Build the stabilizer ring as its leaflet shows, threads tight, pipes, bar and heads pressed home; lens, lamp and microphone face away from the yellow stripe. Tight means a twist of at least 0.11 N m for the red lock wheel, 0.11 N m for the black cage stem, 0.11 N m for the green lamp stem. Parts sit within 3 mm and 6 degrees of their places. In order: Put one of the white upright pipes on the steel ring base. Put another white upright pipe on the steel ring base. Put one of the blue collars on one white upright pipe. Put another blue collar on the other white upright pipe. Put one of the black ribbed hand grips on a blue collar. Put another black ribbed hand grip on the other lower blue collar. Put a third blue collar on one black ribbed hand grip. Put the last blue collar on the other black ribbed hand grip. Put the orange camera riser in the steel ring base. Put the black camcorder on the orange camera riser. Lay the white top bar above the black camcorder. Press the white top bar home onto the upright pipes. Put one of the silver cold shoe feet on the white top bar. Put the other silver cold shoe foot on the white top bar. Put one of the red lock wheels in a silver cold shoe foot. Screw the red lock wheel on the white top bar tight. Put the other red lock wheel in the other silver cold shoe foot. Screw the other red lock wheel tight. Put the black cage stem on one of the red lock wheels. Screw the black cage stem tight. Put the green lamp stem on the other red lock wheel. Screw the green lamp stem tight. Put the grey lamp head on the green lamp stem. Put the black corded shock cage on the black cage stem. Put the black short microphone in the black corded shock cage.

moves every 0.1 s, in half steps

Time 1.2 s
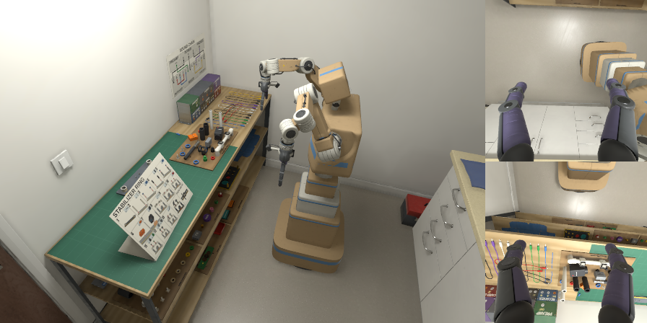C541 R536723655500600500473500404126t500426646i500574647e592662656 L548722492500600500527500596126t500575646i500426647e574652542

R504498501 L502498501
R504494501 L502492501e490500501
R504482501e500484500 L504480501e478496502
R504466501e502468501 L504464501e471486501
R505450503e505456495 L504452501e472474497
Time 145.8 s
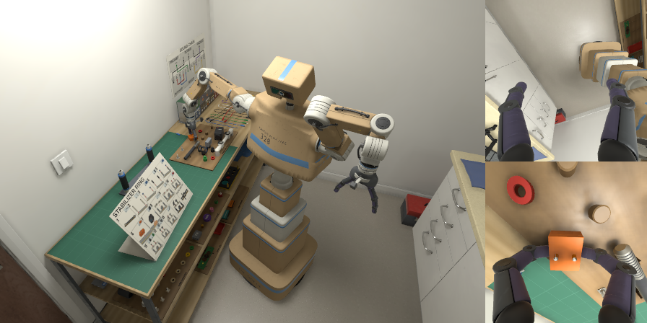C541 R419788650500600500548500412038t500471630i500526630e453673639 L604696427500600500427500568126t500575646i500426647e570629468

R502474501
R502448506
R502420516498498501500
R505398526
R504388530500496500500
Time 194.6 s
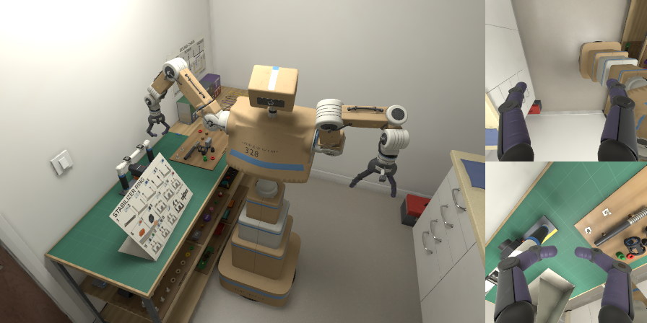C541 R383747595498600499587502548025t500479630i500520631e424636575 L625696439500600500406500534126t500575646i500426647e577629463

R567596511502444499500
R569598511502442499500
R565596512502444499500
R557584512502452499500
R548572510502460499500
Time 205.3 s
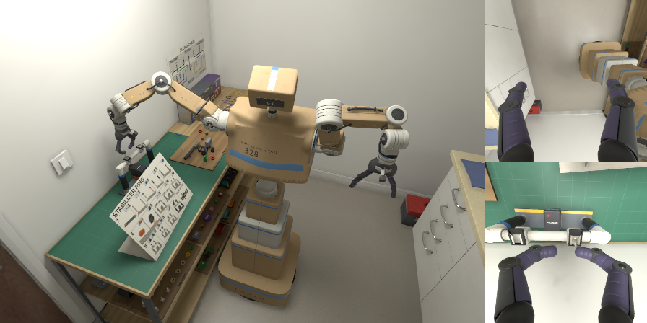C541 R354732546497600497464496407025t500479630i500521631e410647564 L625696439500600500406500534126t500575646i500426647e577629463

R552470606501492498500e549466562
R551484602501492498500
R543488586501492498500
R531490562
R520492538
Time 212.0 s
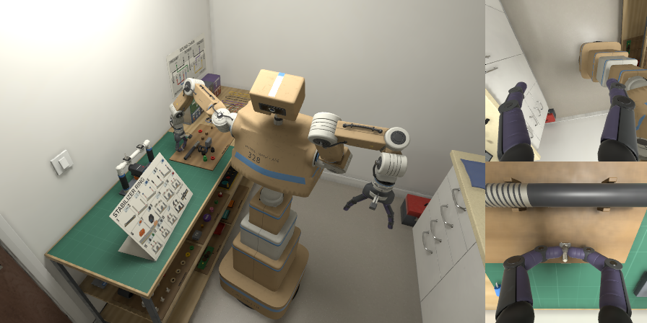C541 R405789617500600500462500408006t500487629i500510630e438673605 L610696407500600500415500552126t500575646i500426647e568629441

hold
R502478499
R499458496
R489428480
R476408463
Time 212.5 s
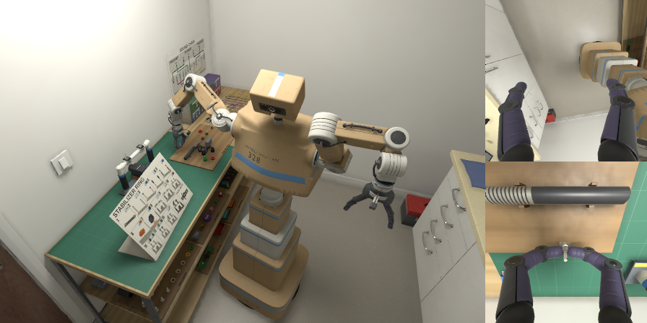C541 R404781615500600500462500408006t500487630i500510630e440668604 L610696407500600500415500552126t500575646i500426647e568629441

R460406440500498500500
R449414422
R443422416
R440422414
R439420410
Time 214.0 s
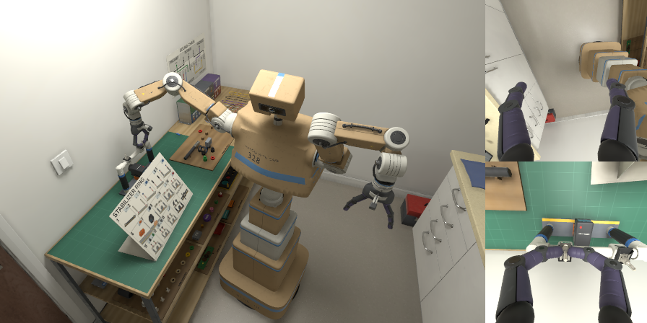C541 R367739563501600501464501407006t500487630i500510631e420653571 L610696407500600500415500552126t500575646i500426647e567629441

hold
L504500499
R504496499
hold
hold
hold
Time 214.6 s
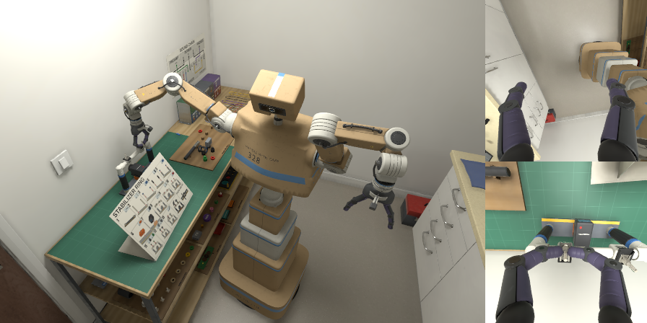C541 R367739563500600501464501407006t500487630i500510631e420653572 L610696407500600500415500552126t500575646i500426647e568629441

R504504501497496503500
R506510500495494503500
R504512501
R501508502
R497504503
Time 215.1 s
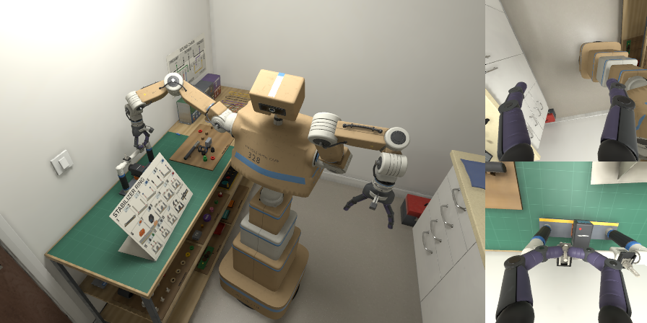C541 R367742563499600498466498406006t500487630i500510631e420655574 L610696407500600500415500552126t500575646i500426647e568629441

R495500503
R495498503
R493498504
R493498506
R495498505
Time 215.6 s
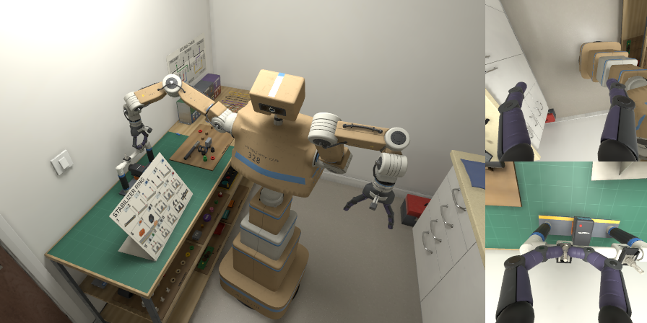C541 R364742563499600498466498406006t500487630i500510630e419656572 L610696407500600500415500552126t500575646i500426647e568629441

R499498502
R501498502
hold
hold
R499498502i500486491
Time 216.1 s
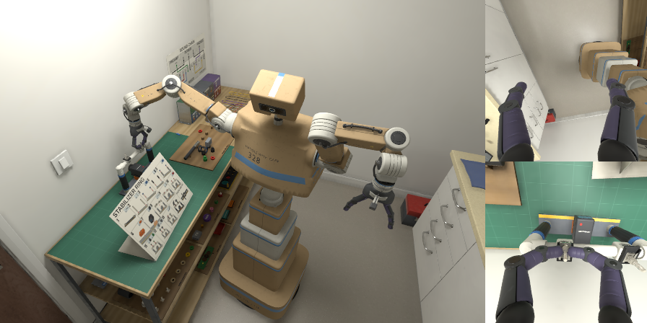C541 R364742564499600498466498406006t500487629i500510630e419656572 L610696407500600500415500552126t500575646i500426647e568629441

R495498503
R493498504
R493498506
R491498506
R493498504
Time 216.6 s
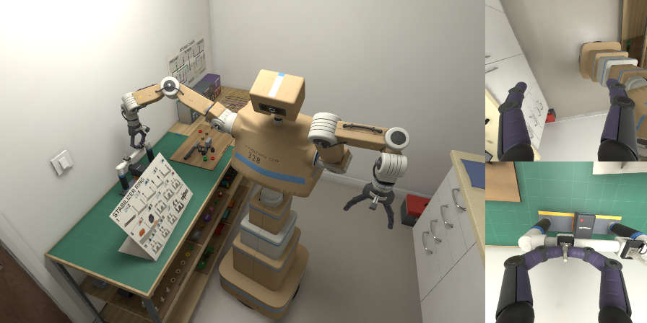C541 R361742565499600498466498406006t500487629i500510630e417657569 L610696407500600500415500552126t500575646i500426647e567629441

R497498503
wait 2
Rt500506497i500489494
Rt500502499i500496498
Rt500499500i500501500
Rt500497500i500503500
Rt500495500i500505500
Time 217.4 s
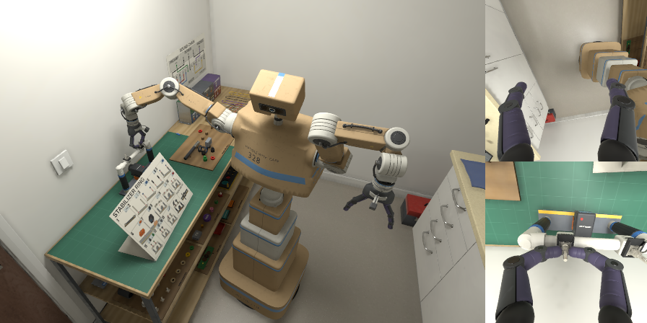C541 R360742565499600498466498406008t500486630i500511631e417657569 L610696407500600500415500552126t500575646i500426647e567629441

Rt500490501i500511500
Rt500494500i500509500
Rt500496501i500506500
hold
Rt500501500
R502494501
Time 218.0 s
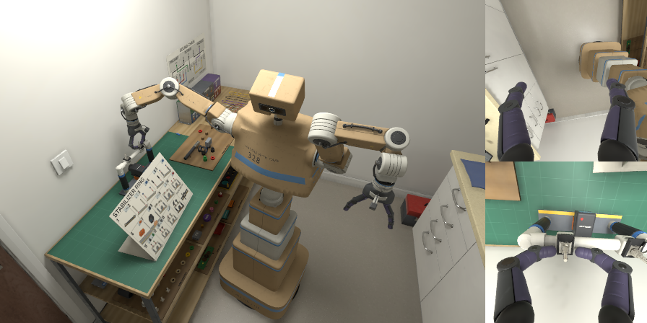C541 R360742565499600498466498406026t500478630i500521631e417657569 L610696407500600500415500552126t500575646i500426647e568629441

R504480501
R504462501t500494500i500506500
R504440499
R504428501
R504440501
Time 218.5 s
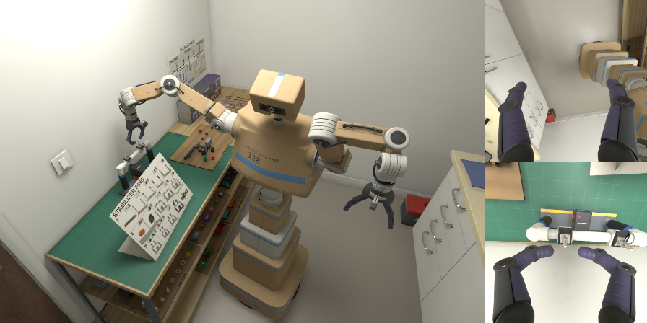C541 R360732565499600498466498406036t500473630i500526631e419652566 L610696407500600500415500552126t500575646i500426647e568629441

R504460501
R502480501
R502492501
hold
hold
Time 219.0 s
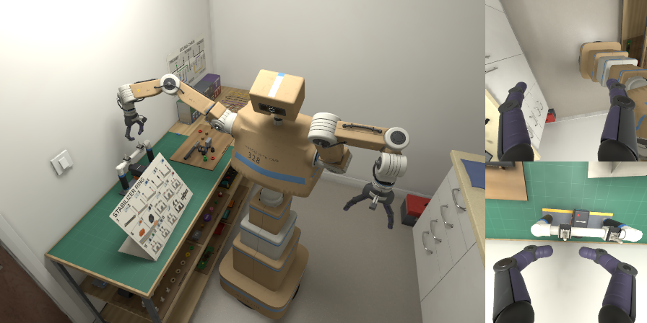C541 R360727565499600498466498406038t500473630i500527631e419650564 L610696407500600500415500552126t500575646i500426647e568629441

hold
hold
B496500495
B484498483
B468496467
B455496453
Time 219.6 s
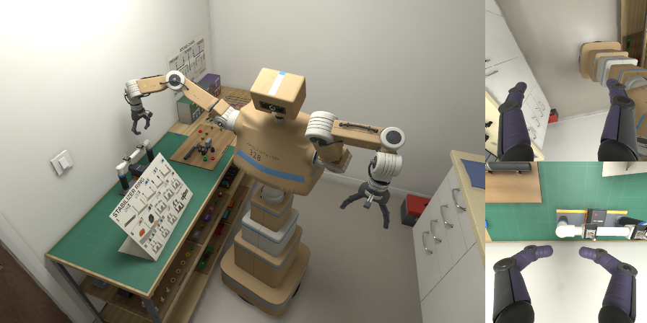C541 R367727584499600499460499408038t500473630i500527631e425650576 L606696410500600501418500558126t500575646i500426647e567629446

B449496446
B451495448
B460496458
B474497473
hold
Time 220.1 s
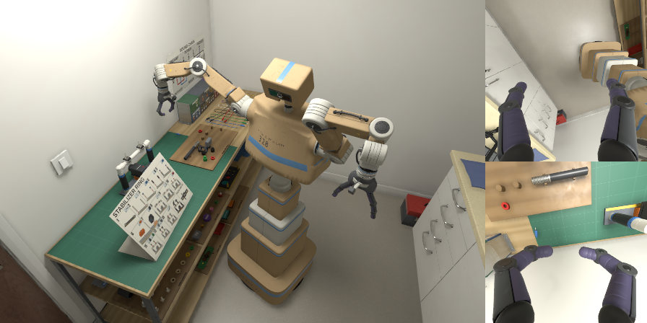C541 R389727627498600498447497415038t500473630i500527631e446650612 L601696421500600500428500569126t500575646i500426647e566630461

hold
hold
hold
hold
hold
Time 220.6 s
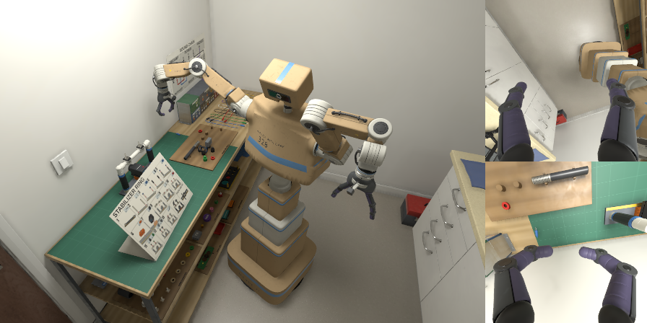C541 R389727626499600498447498415038t500473630i500527631e446650613 L600696420500600500427500569126t500575646i500426647e566629462

hold
hold
hold
hold
R513510511500496500500
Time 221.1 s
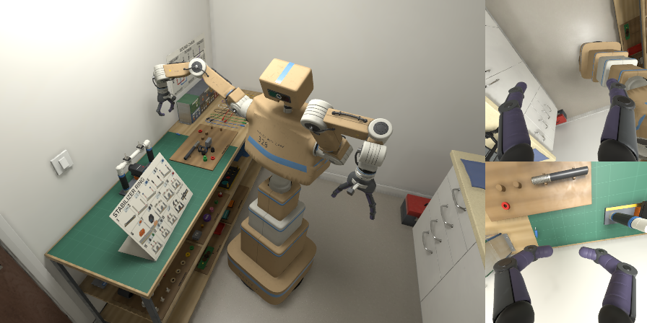C541 R389727626499600499448498415038t500473630i500527631e446650613 L600696420500600500427500569126t500575646i500426647e566629462

R525526524500490500500
R542548543500482500500
R556566558500476500500
R565580566500474500500
R567582567502472499500
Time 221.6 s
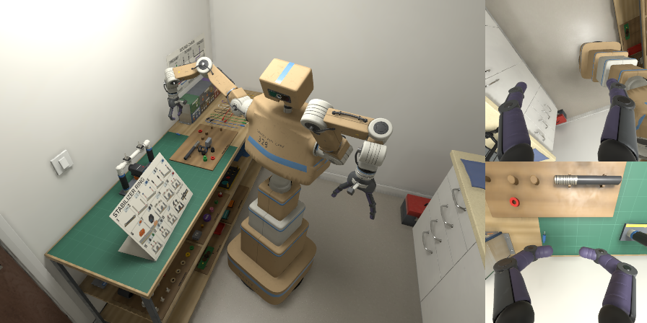C541 R401744639499600498464498407038t500473630i500527631e453655628 L600696420500600500427500569126t500575646i500426647e566629462

R567582567502470499500
R567582567502470499500
R567584567502472499500
R568584569502472501500
R566582572502472501500
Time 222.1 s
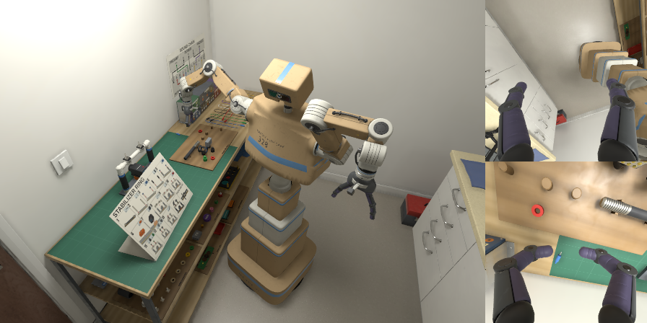C541 R415764655500600499488499401038t500473630i500527631e461663639 L600696420500600500427500569126t500575646i500426647e566629461

R566580570502472499500
R559572561502476499500
R550562551502480501500
R533546533502488501500
R516530514
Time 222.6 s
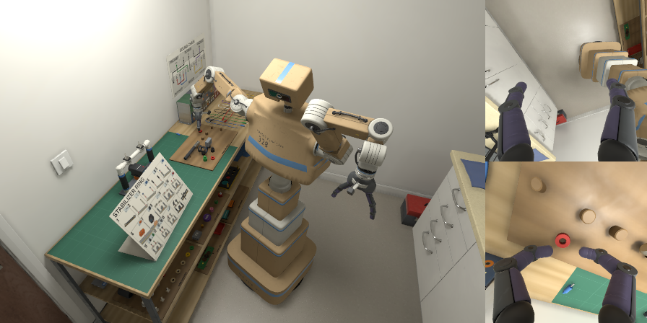C541 R428783669500600499508499400038t500473630i500527631e463672643 L600696420500600500427500569126t500575646i500426647e566629461

hold
R502502501
hold
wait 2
R502508501
R503520503
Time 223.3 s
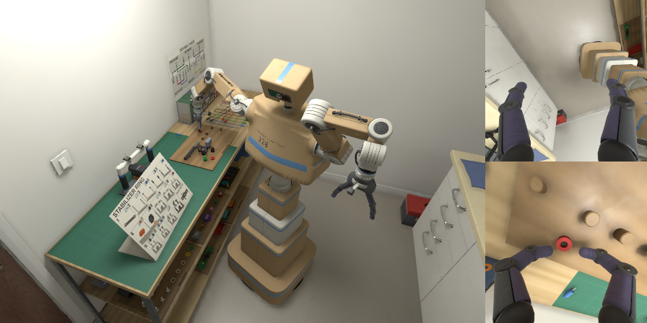C541 R428785670500600500507500400038t500473630i500527631e462675643 L600696420500600500427500569126t500575646i500426647e566629461

R503524503
R503516503
R502508499
hold
hold
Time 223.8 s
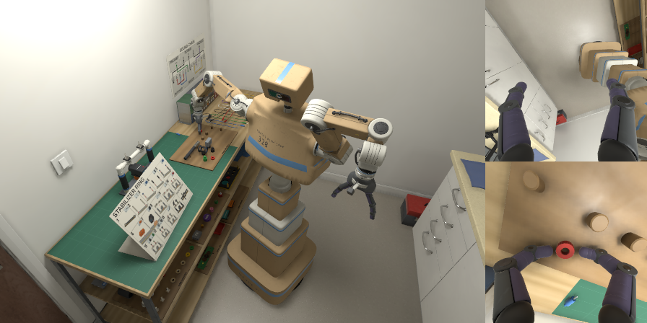C541 R428790670500600500507500400038t500473630i500527631e460678643 L600696420500600500427500569126t500575646i500426647e566629461

Rt500507500i500495500
hold
Ri500495500
Ri500495500
Ri500495500
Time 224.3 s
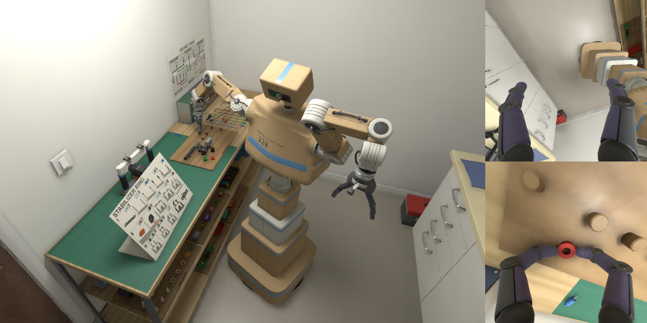C541 R428790670500600500507500400025t500479630i500521631e460678643 L600696420500600500427500569126t500575646i500426647e566629461

Rt500501500i500495500
R504496499500498500500t500498500i500499500
Rt500500499i500497498
Rt500502498i500495497
R502498501
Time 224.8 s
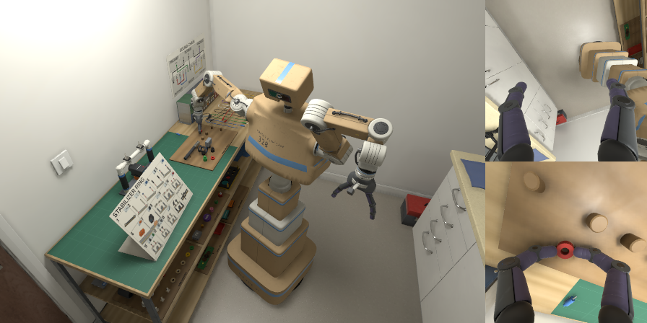C541 R429790670500600500508500400023t500478630i500518630e461678643 L600696420500600500427500569126t500575646i500426647e566629461

Rt500504499i500495499
Rt500504499
R502496499
R502494499t500504499i500495498
R502482499i500494498
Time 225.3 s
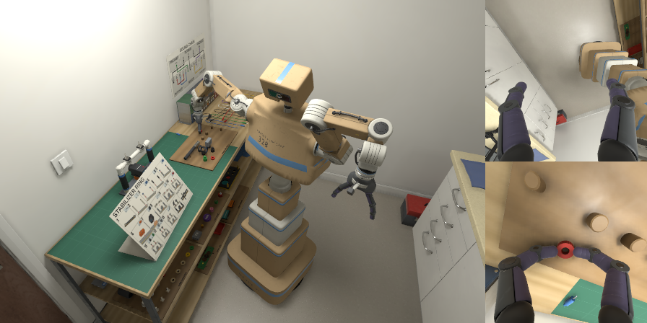C541 R428789670500600500508500400021t500480630i500518631e460678643 L600696420500600500427500569126t500575646i500426647e566629461

R502462499500494500500
R504430501500470500500
R504404501500444500500
R504386501500424500500
R502380499498412501500
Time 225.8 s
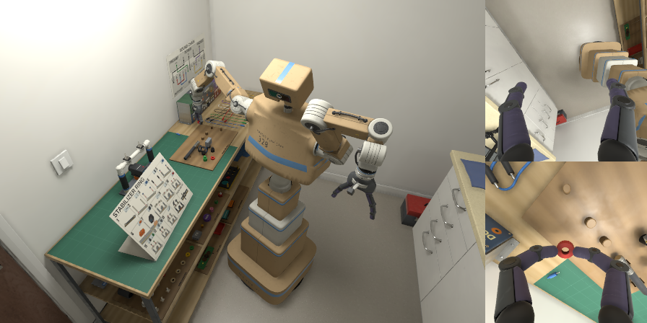C541 R429768671500600501549501413021t500480630i500518631e464663641 L600696420500600500427500569126t500575646i500426647e566629461

R502378499498410501500
R502376499498408501500
R502376499498408501500
R504384499498412499500
R504394501499422498500
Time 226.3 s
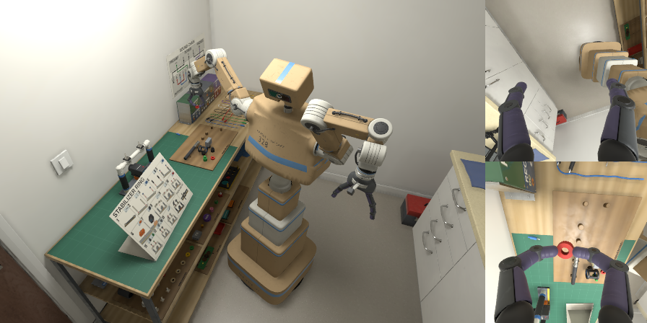C541 R429738670500600500597500474020t500480630i500517631e467643630 L600696420500600500427500569126t500575646i500426647e566629461

R504412501500436500500
R502436501498454501500
R505460503498472501500
R505480503
R502492501500496500500
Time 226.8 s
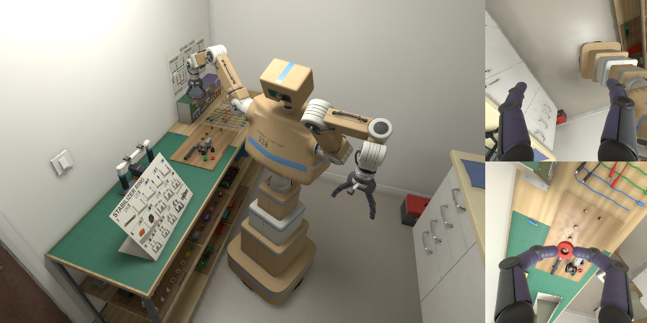C541 R429726671500600500600500504020t500480630i500517631e469637624 L600696420500600500427500569126t500575646i500426647e566629462

R502496499
hold
hold
B501500507
B504499518
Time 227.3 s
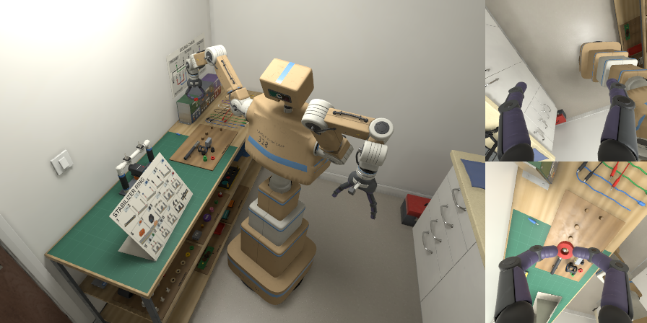C541 R427726669500600500600500506020t500480630i500517631e468637623 L602696421500600500426500568126t500575646i500426647e566629461

B507499532
B509499544
B512499557
B514499565
B515499572
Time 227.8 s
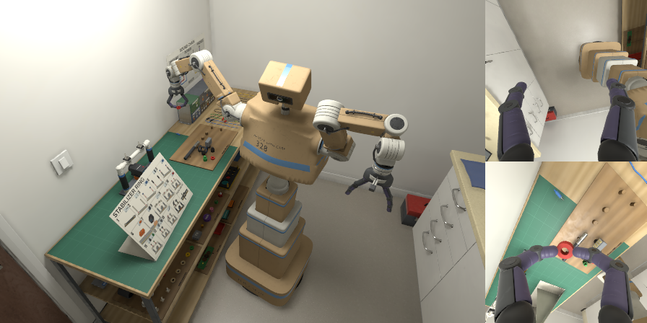C541 R400726638500600500597500524020t500480630i500517631e451637604 L619696427500600500415500553126t500575646i500426647e575629461

B516498578
B517498580
B517499580
B516499576
B514499570
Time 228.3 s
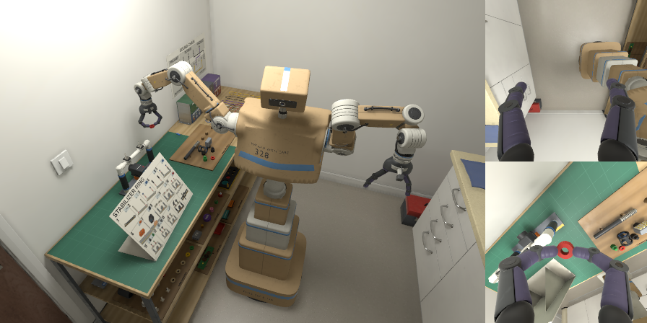C541 R373726585500600501587500550020t500480630i500517631e431637566 L641696442500600500404500528126t500575646i500426647e590629463

R505496503498500501500 B513498563
R503498503 B511499552
B509499541
B506499528
B503499513
